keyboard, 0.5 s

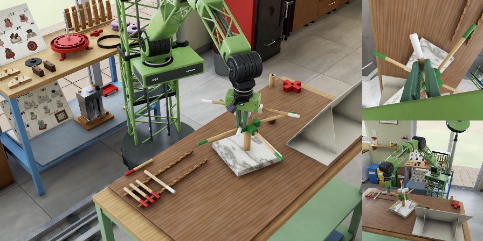R 177 919 1236, 0 100 0, -94 0 33, 11. Base. Camera 1972, -2 58 81, 100 4 0

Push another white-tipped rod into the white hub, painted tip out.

> d3 w5 x11
